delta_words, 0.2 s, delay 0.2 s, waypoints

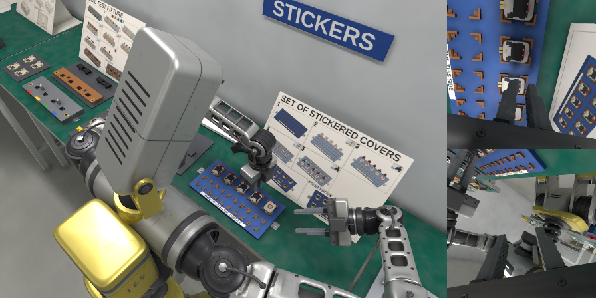R 198 743 384, -92 35 19, 8 61 -79, 39. L 104 844 563, 0 100 0, 76 -1 65, 14. Base. Camera 899, 0 76 65, 100 0 0

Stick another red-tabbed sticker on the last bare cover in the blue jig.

R right 0 tipaway 0 L left 31 up 12 away 47 cw 18 B500500501
